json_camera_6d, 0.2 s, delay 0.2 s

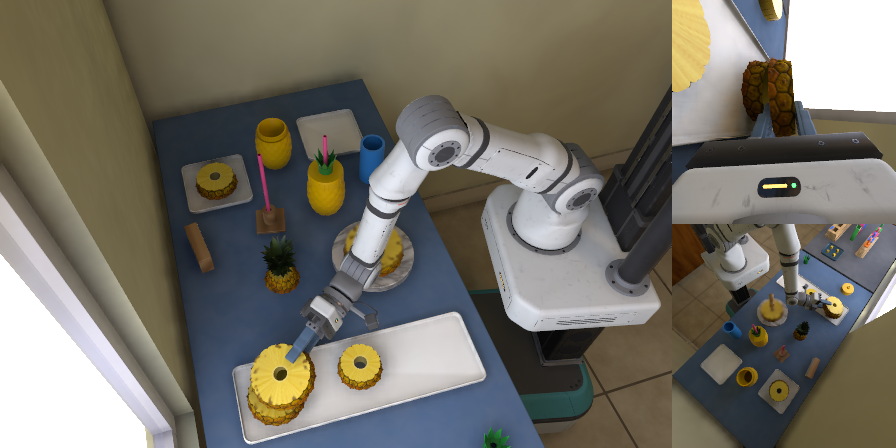R -81 263 1160, -59 77 -26, -15 -41 -90, 29. Camera 1162, 0 -59 -81
{"arm": {"position": [-0.081, 0.263, 1.160], "rotation": [0.796, 0.492, -0.354, -0.146, -0.412, -0.900], "gripper": 0.029}}

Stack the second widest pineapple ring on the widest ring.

{"arm": {"position": [-0.083, 0.225, 1.117], "rotation": [0.795, 0.491, -0.356, -0.111, -0.460, -0.881], "gripper": 0.023}}
